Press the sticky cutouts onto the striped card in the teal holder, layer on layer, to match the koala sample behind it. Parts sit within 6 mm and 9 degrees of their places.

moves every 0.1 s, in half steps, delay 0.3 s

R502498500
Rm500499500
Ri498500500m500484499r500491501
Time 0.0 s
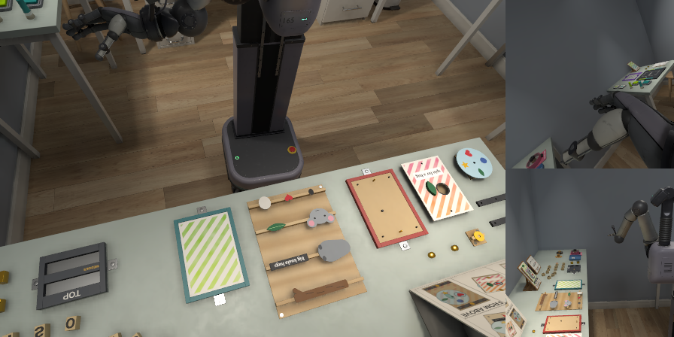C561 R426594368432519429427496568081t513490603i518589604m503590605r489590602e509535416

Ri496500500m500463488r500464495
Ri496500500m501453468r502446473
Ri497500500m502465463r502457456
Rr502480461
Rr501497479
Rm500499494
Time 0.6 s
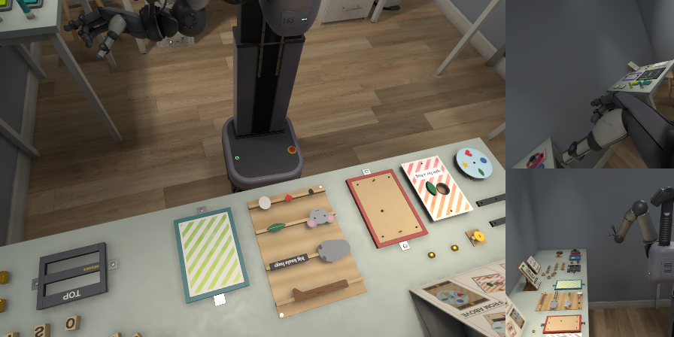C561 R426594368432519429427496568063t513490603i514589604m504541577r491536578e509535416

Rm500500496r500500497
Rm500500497 B500500503
B500498511
B501497522
B501495534
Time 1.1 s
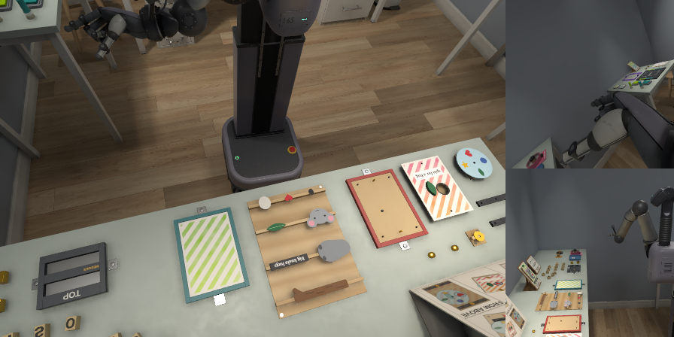C561 R426594367432519429427496568061t513489603i513589604m505537563r492533556e509535416

B501494545
B501492554
B502491562
B502489570
B502489576
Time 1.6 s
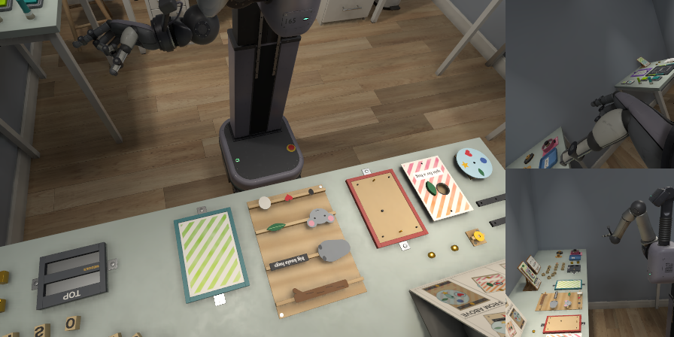C561 R436594356440519422420496560061t513489603i513589604m505537563r492533556e512535414

B503488579
B503488581
B503488582
B502489582
B503489579
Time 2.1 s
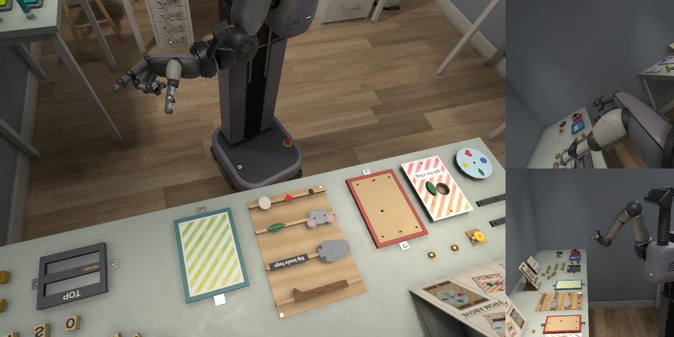C561 R465594330466519408406496534061t513489603i513589604m505537563r492533556e522535407

B502489574
B502490568
B502491561
B502492553
B501494543
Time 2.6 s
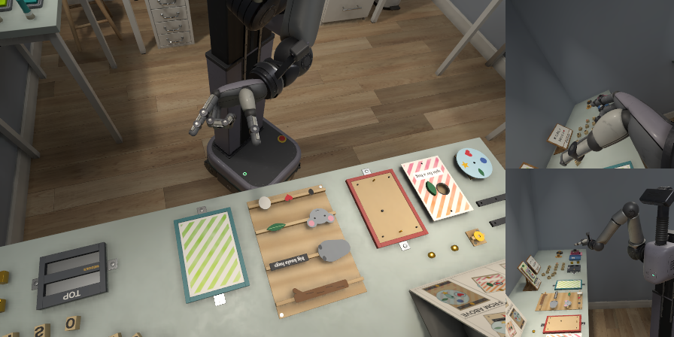C561 R500595314492519402400496507061t513489603i513589604m505537563r492533556e533535404

B500496532
B500497520
B500498509
hold
hold
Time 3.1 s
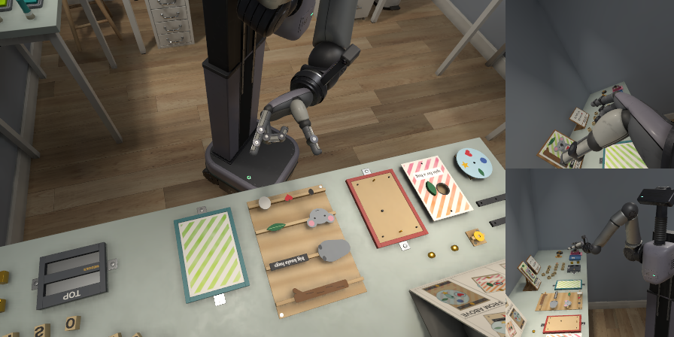C561 R519594310506519402400496493061t513489603i513589604m505537563r492533556e538535404

hold
hold
R500502498503496505500t500507501i500493501
R501508494508490510500t500512501i500489501
R501516486515482517500t500513501i500487501
R500524480520476524500t500512500i500487500
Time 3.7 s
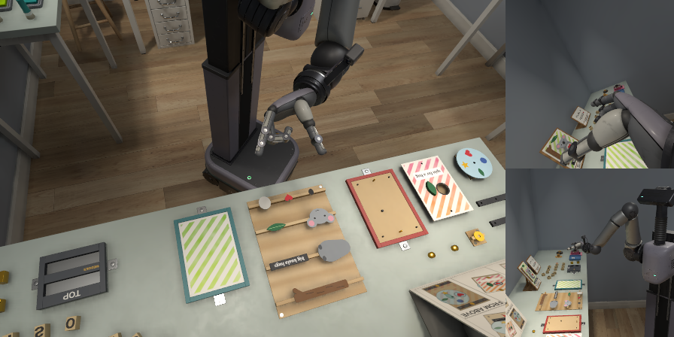C561 R519594310507519402400496492060t513490603i513588604m505537563r492533556e538535404

R500528476523472531500t500512500i500487500e509506475
R501532474523470533500t500513500i500488500e513510474
R503530474523468533500t500512500i500489500e515510474
R503530474523468533500t500509500i500495500e513510472
R503530474525468533500t500501500i500496500e506508469
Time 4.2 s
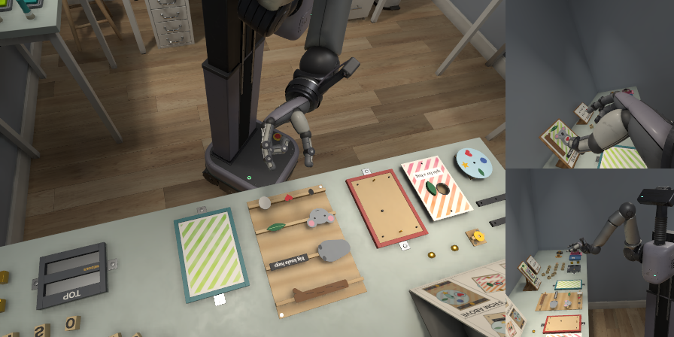C561 R519600306518534408405481475028t513511605i513566605m505537563r492533556e539535400

R503532474525470533500t500502500e496506465
R505532474522470535500t500503499i500495499m500500499e501510464
R505534474522470535500t501516496i501484496m500500498r500501498e501512462
R507534473520468534500t500505499i500495499m500500499r500501500e499512461
R507534471520468534500t500497501i500505501m500500501e489510459
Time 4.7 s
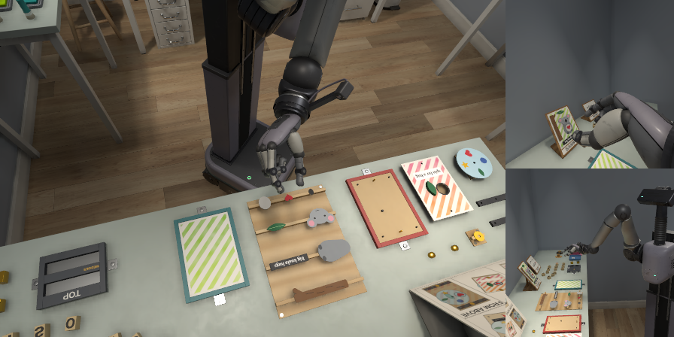C561 R520607300527554420420467450016t513519604i513558605m505536562r492533556e539537393

R509534471520468536500i499509502r500500501e487510459
R509536471520470536500
R513538472520470536500
R515540472520470536500
R518540471518470538500
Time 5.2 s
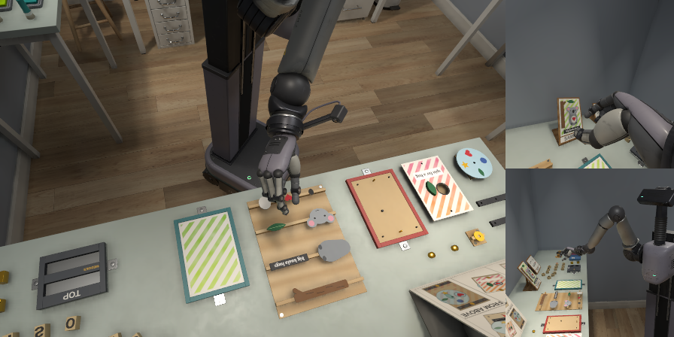C561 R521615294527572436443458429014t513520604i513558605m505536562r491534555e538539385

R520542471518472538500
R521544471517472540500
R526546470517472540500
R528548470517474542500
R532550469515474541500
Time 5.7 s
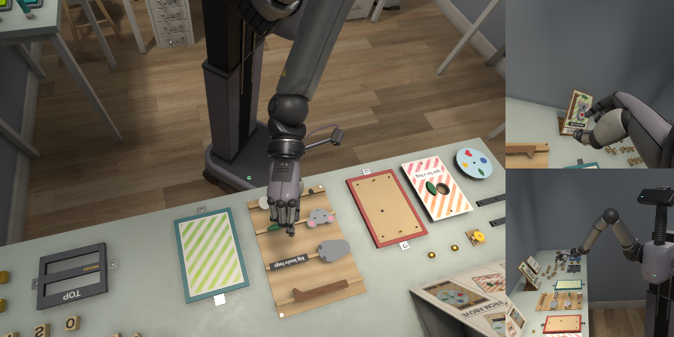C561 R524624289519584450468457416015t513520605i513558605m505536563r492534555e538542378

R536552470515476541500
R540554469515478541500
R544558469516480544500
R548562468514482545500
R554564469516484546500
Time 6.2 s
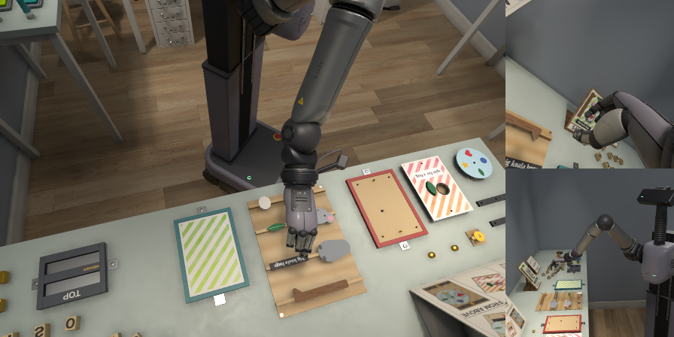C561 R530635283501593462497462408015t513520605i513558605m505536563r492534555e544550372

R559568468516486546500
R563570469516488548500
R565574469516490548500
R567574469516492546500
R567572469517494542500
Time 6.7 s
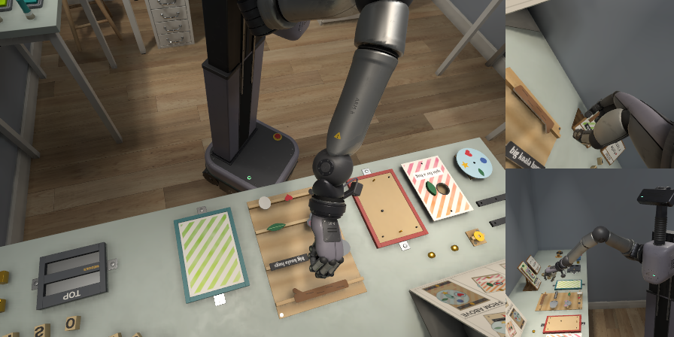C561 R539648276475592472519476405015t513520605i513558605m505536563r492534555e556564367

R553556477514496533500
R535538484510498524500
R519518493
R508508499503500507500
hold
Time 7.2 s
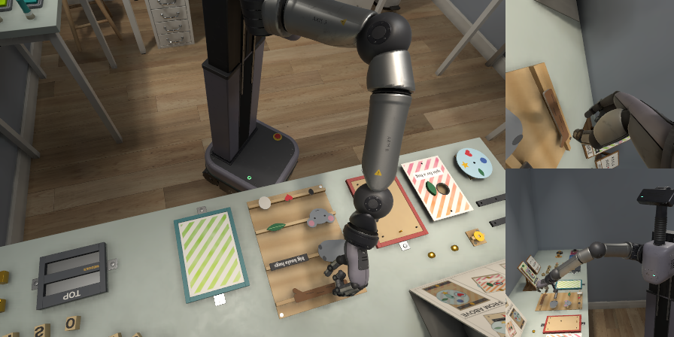C561 R552663270448583481528495404015t513520605i513558605m505536563r491534555e563586363

hold
R500498502
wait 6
R499494504
hold
hold
hold
